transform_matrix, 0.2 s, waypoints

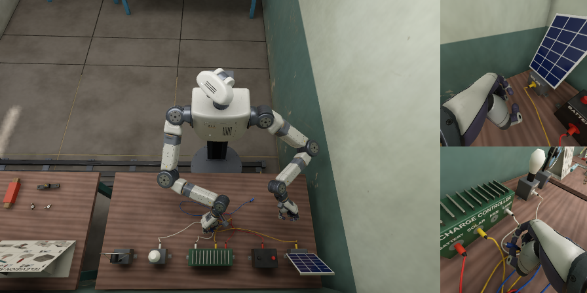R 594 -41 49, 33 21 -92, 35 -93 -9, 1, tips 18 34 107, 22 55 108, 6 45 63, -10 43 55, -22 42 51. L 554 367 147, 56 -11 -82, -20 -98 0, 11, tips 17 -28 106, 18 -66 108, 7 -43 74, -10 -40 66, -22 -39 59. Base. Camera 735 -45 1518, -41 3 -91, 1 100 4
right matrix: 0.877 0.348 0.330 0.594 0.291 -0.933 0.211 -0.041 0.382 -0.090 -0.920 0.049; gripper: 0.001; thumb: 0.018 0.034 0.107; index: 0.022 0.055 0.108; middle: 0.006 0.045 0.063; ring: -0.010 0.043 0.055; little: -0.022 0.042 0.051
left matrix: 0.802 -0.198 0.564 0.554 -0.161 -0.980 -0.115 0.367 0.575 0.001 -0.818 0.147; gripper: 0.011; thumb: 0.017 -0.028 0.106; index: 0.018 -0.066 0.108; middle: 0.007 -0.043 0.074; ring: -0.010 -0.040 0.066; little: -0.022 -0.039 0.059
base: 0.000 0.000 0.000

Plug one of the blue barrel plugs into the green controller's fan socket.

right matrix: 0.916 0.172 0.363 0.615 0.126 -0.981 0.148 -0.059 0.382 -0.090 -0.920 0.043; gripper: 0.000; thumb: 0.020 0.047 0.100; index: 0.021 0.043 0.100; middle: 0.007 0.045 0.063; ring: -0.010 0.044 0.055; little: -0.021 0.042 0.050
left matrix: 0.802 -0.198 0.564 0.554 -0.161 -0.980 -0.115 0.367 0.576 0.001 -0.818 0.147; gripper: 0.012; middle: 0.007 -0.043 0.073; little: -0.021 -0.039 0.060
